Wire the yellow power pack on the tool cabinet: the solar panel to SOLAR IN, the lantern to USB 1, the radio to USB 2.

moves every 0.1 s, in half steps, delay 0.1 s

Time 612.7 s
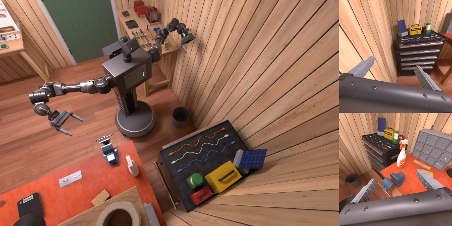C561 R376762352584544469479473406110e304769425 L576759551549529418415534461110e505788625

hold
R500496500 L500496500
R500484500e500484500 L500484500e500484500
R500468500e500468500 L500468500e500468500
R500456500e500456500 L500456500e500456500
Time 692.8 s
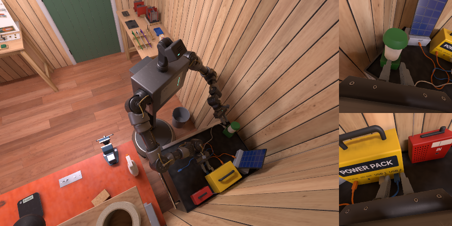C561 R598810299547552429416500445028e508762299 L642796388559557442430499428024e616780495

R480442529495466495500 L469510480502522500500e504498499
R486440520495466495500 L471512480500522500500
R492440511495468495500e484410460 L475512485500520500500
R498448502497474495500e484428470 L482510490500514500500
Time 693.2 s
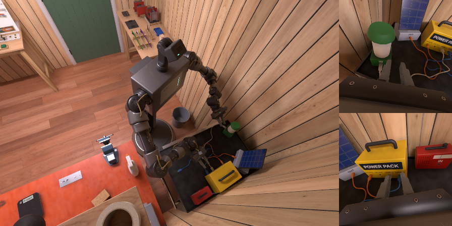C561 R594797305565547440432500427028e505745289 L635798384549557434420499440024e616780495

R503462496499480496500e482452480 L487510493500510500500
R503480496498488498500
L496502499500502500500
hold
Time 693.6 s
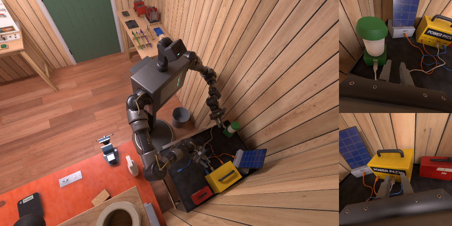C561 R594789305574543449443500418028e502733284 L632800382544557431416500446024e615780496

hold
hold
B500500496
B500500486
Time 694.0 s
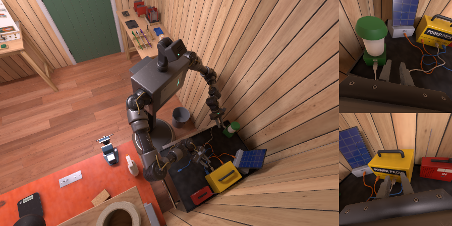C561 R594789305574543449443500418028e502733284 L632800382544557431416500446024e615780496

B500500470
R496500497 L499500496 B500500455
B500500444
R495500495 L497498495 B500500435
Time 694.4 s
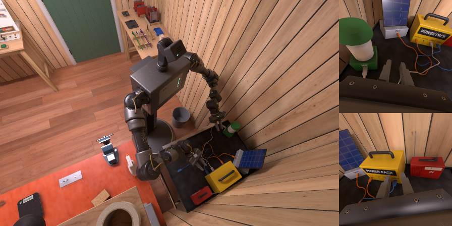C561 R584789298570543443437500422028e490733284 L628800372538557427412499453024e620780486

L496498497 B499500432
B499500430
R499498504500502500500 B499500432
B499500441
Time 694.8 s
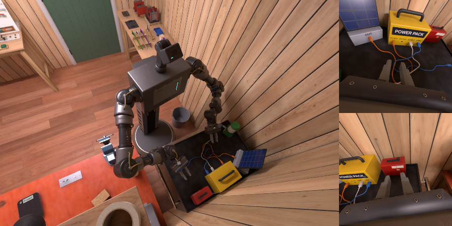C561 R554789282557543430422500437028e460733288 L613800345523557421404500472024e628780459

R502500500500500500500 B499500453
R504500501 L502500502 B499500464
L504500503 B499500480
R504498503
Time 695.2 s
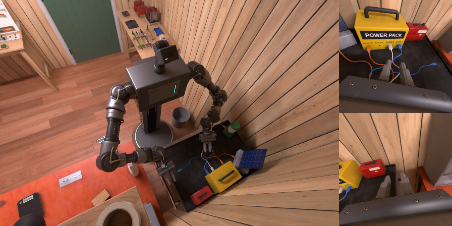C561 R530789275546543422414501450028e439733296 L598800329511557419401500487024e631780439

R505498503 L505500505
L504500503
hold
hold
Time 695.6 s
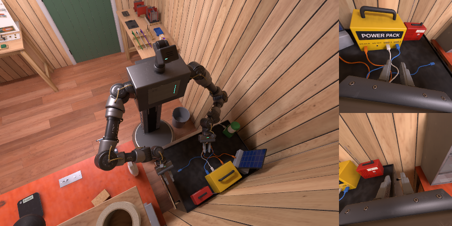C561 R529789276545543422413500451028e437733297 L597800329510557419401500488024e631780438

hold
hold
hold
R508496502500492500472 L482504488500508500505
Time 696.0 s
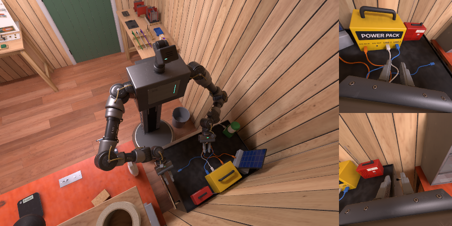C561 R529789275545543422413500451028e437733297 L597800329510557419401500488024e631780438

R519494498502482500500 L461510472500518500500
R540500482502474500500 L439516457500526500500
R558512467500468500500 L429518449500532500500
R575518454498464500500 L424518450500534500500
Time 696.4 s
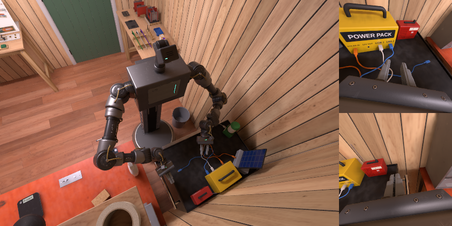C561 R534789274553544427419501442000e436733297 L590802324501557418400500499029e629781433

R586520448500462500500 L425516456500534500500
R590516449502464502500 L425514467500536500500
R586508448505466505500 L426510473500536500500
R582498447506466509500 L427510475500536500500
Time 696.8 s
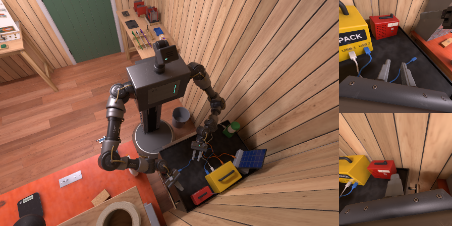C561 R550793264569544443436500423000e443732296 L574806314481557420403500523029e625782422

R578490446509468514500 L434512474500536500500
R573490451509470518500 L441520470500534500500
R570494457508470520500 L445528467500534500500
R560510465509472518500 L452530466500532500500
